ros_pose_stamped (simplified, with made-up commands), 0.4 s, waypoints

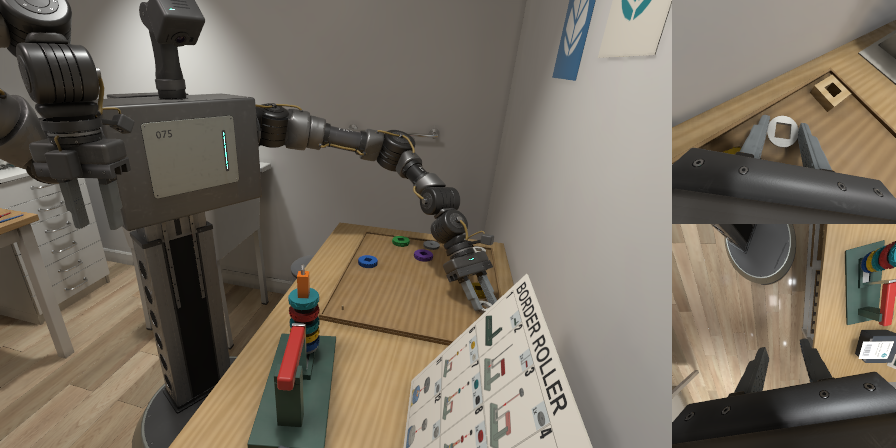R 360 -260 1153, 0 0 -100, 74 67 0, 45. L 695 428 845, 70 -21 -68, -29 -96 0, 40. Camera 992 -359 1377, -66 63 -40, 69 73 1
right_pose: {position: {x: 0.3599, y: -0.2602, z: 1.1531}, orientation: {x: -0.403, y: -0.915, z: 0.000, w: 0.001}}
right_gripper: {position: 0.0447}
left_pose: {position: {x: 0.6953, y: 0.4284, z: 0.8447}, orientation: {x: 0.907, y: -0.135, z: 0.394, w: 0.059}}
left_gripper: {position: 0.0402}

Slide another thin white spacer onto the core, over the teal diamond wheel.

right_pose: {position: {x: 0.3599, y: -0.2601, z: 1.1531}, orientation: {x: -0.403, y: -0.915, z: 0.000, w: 0.001}}
left_pose: {position: {x: 0.6794, y: 0.3897, z: 0.9027}, orientation: {x: 0.903, y: -0.160, z: 0.393, w: 0.071}}
left_gripper: {position: 0.0306}
